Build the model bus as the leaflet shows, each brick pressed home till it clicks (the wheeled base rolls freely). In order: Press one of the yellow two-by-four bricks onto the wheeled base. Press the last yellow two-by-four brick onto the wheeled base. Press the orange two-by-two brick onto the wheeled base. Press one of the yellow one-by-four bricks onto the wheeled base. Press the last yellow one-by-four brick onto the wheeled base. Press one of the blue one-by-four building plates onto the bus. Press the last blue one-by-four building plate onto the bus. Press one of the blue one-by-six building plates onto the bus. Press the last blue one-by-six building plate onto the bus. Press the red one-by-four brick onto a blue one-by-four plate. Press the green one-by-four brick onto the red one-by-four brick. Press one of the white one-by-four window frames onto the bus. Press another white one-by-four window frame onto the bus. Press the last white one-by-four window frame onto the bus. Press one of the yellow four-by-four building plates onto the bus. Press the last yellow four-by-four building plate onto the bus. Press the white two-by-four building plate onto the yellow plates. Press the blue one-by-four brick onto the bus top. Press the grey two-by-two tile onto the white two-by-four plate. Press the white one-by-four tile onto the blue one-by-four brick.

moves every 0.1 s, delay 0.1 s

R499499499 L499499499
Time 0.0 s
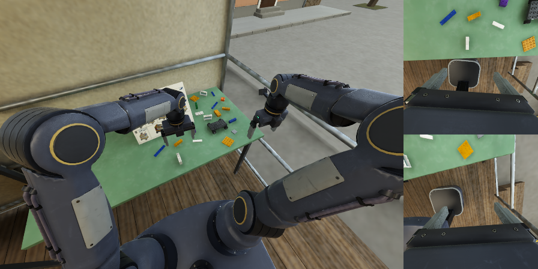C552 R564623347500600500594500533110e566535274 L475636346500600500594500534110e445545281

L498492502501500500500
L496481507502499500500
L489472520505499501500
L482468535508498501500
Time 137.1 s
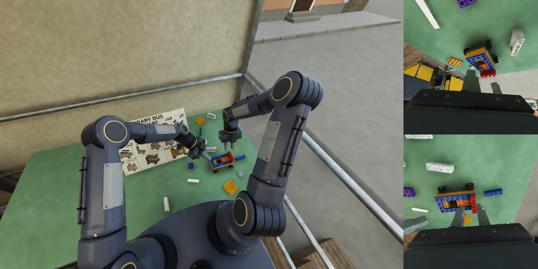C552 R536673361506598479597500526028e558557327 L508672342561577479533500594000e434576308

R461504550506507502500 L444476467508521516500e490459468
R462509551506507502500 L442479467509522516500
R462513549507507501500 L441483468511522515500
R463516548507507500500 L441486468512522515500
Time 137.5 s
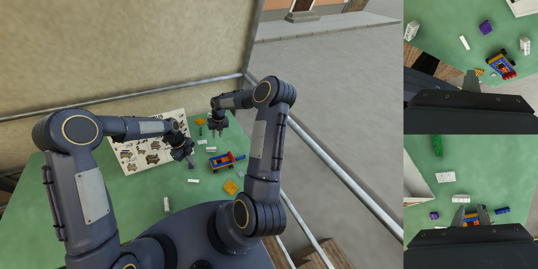C552 R520673383502599487599500516028e550567336 L485661329535590475559499581000e430558294

R463520549507507501500 L440488468513523514500
R466524546507507501500 L442491470514522512500
R470528540506506500500 L445496471514521511500
R475529532505505500500 L452501475513519509500
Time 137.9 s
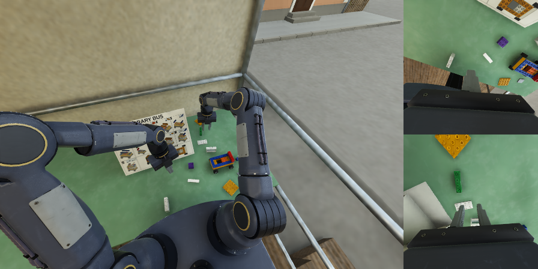C552 R505681403500600495600500505028e536583346 L461656317511598487581499558000e425544276

R486526520 L468507483509513506500
R494522510503501500500 L482510490505508504500
R499513503 L493508495
hold
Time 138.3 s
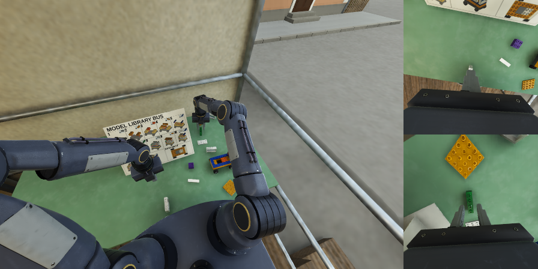C552 R498692413501600499600499501028e528598350 L446659309501600500591499541000e422540265

hold
L500499499
hold
hold
hold
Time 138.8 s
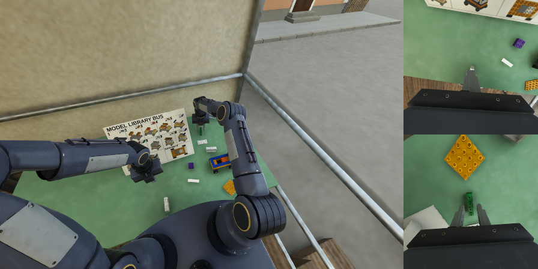C552 R498694413501600500600499501028e528598350 L446660309500600500592500540000e422540266

R501500499
hold
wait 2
R499506499
R498513498
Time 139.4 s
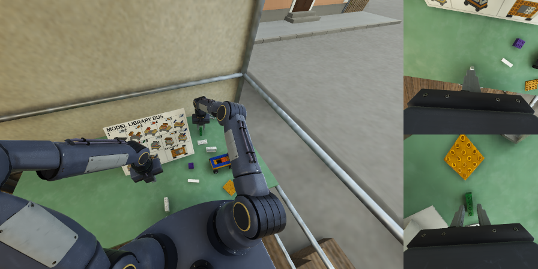C552 R499694413501600500600499501028e528598350 L446660309500600500592500540000e422540266

R499514498
R500510499
R501505499
hold
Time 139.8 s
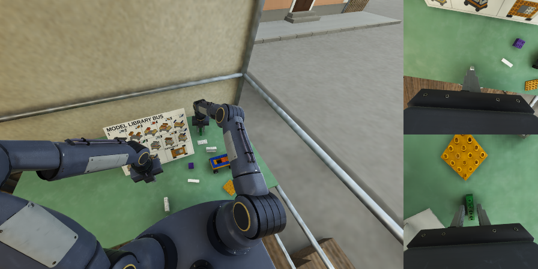C552 R498699413501600500600499501028e527602351 L446660309500600500592500540000e422540266

hold
R500499499500500501471
hold
R500499499500500500500
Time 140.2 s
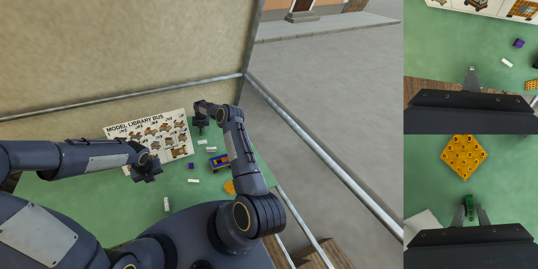C552 R498700413500600500600500501028e528602351 L446660309500600500592500540000e422540266

hold
hold
hold
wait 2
R503486498 L509495504498496499500
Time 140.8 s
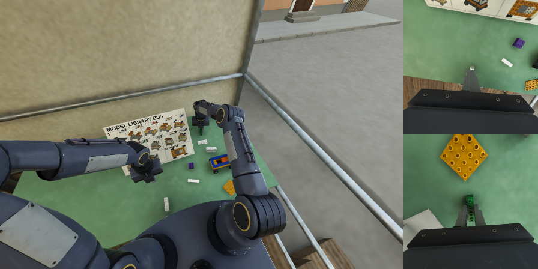C552 R498700413500600500600500501014e527602351 L446660309500600500592500540000e422540266

R508472498500499500500 L521490510494492497500
R522460495500496500500 L537492517490486494500
R536460488499494500500 L549498523487482491500
R546463478500493500500 L556503527486479489500
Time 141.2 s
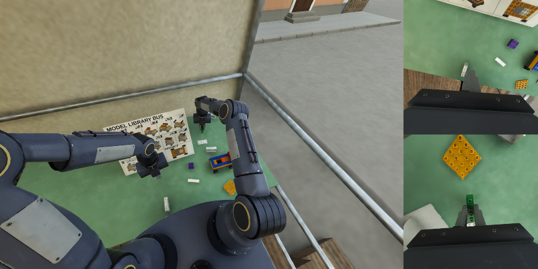C552 R502690412500600501600500503014e532593349 L454657313505600492586500551000e424542271

R547472467500492500500e542456481 L557506527486479488500
R545478457500492500500 L558509528487478487500e509533544
R539484451499493500500 L557512529489478486500
R535487445499493499500 L556515530490478484500
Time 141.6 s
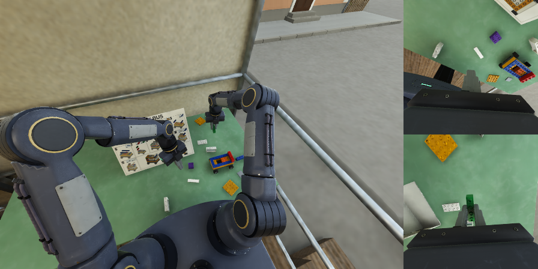C552 R521678399500600501599500514014e548573341 L478659325526594476567501574000e430553289

R531491443499494500500 L554517530492479484500
R527494440499494500500 L553521530493480484500
R524497440499495500500 L550524528494481485500
R520501443500496500500 L542529524496483487500
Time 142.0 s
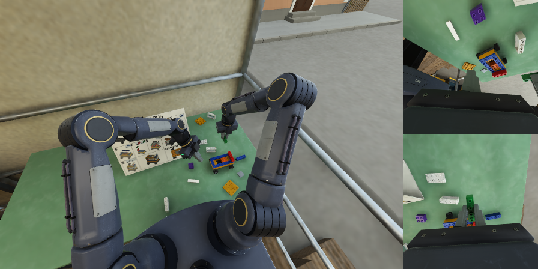C552 R535674376500600501597500524014e559558327 L502667338553582476542500591000e433569304

R517504451500496500500 L531531519498487490500
R511507465 L518528511499492493500
R506510479499499499500 L507522505500496496500
R502509490 L500512502501498499500
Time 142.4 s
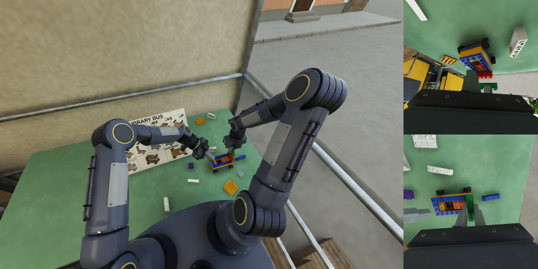C552 R542675356500600501596500529014e563551318 L516679346568571482524501597000e436586313

R500505496
L499500499
R499500499
hold
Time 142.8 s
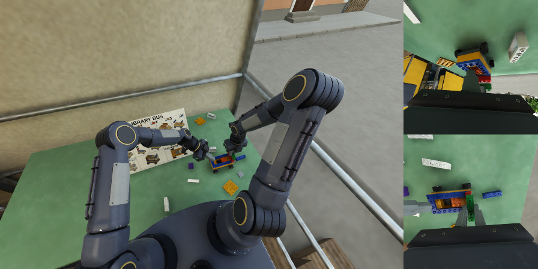C552 R542678353500600500596500529014e562552319 L517682347569571484522500597000e435589314

hold
R500499499
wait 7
R499499499
hold
hold
hold
R498499498501499501500 L499500499
R497499498501498501500 L498502499
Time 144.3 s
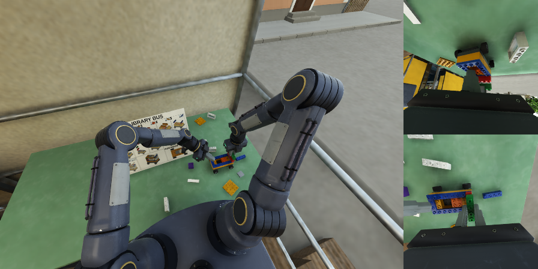C552 R542678353500600500596500529014e562552319 L516682347569571484522500597000e435589314

L498503499
R499500499 L499502499
R499501499 L499502499
R500502499 L499502499
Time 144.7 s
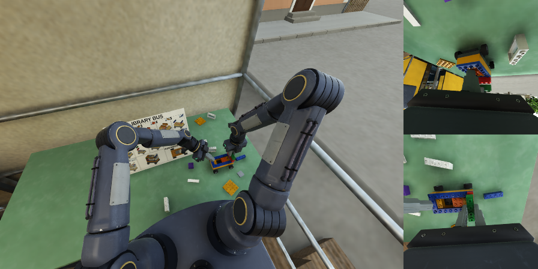C552 R542679353499600501595500531014e562552319 L516684347569571484522500597000e435589314

R500502499 L499502499
R500502499 L500502499
R499503498
R500505498 L500501499
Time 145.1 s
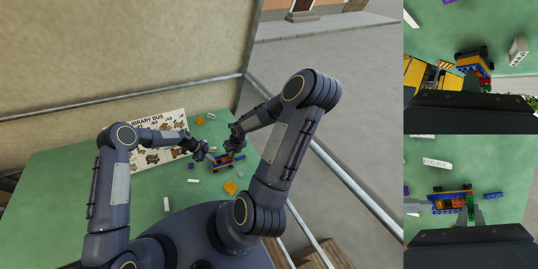C552 R542680353499600501595500531014e562553320 L516685347569571484522500597000e435590314

R500505498499500500500
hold
hold
hold
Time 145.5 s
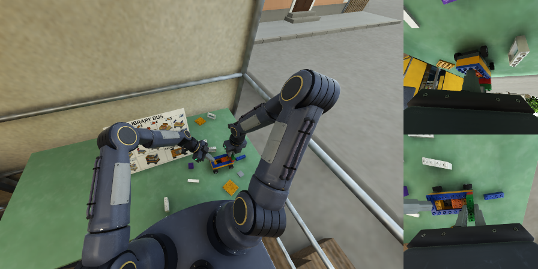C552 R542680354499600500595501530014e562553321 L516685347569571484522500597000e435591315

R500504497
R500506497
hold
hold
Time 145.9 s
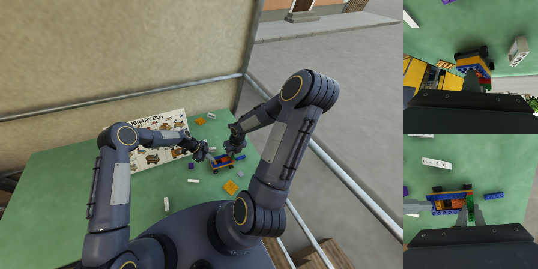C552 R542681354499600500595500530014e562553321 L516685347569571484522500597000e435591315

hold
R500502498
R500499499500500500510
R499499499500500500505
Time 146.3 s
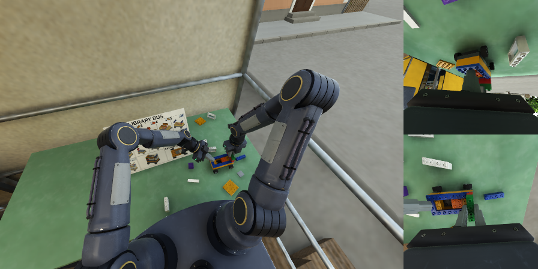C552 R542680354499600500595500530014e562553321 L516685347569570484522500597000e435591315

hold
hold
hold
hold
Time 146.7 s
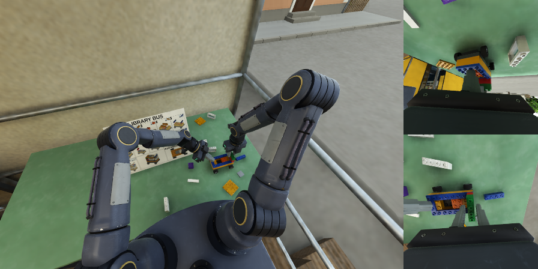C552 R542680353499600500595500530020e562553321 L516685347569570484522500597000e435591315

hold
hold
R499485499500499500500 L499477498
R497471500500496500508 L497454497501501501500
R489468506501485500500 L488445491502505504500
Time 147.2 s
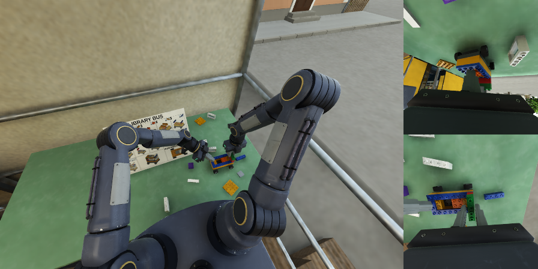C552 R541678353499600500595501531019e562552319 L516682346569571484522501597000e435588313

R480475513500473500500 L475452483502509507500
R474487518500466499500e501507509 L459462476504515512500e491457474
R473499518500464499500 L448474469506520515500
R473508518500463500500 L440483466508522517500
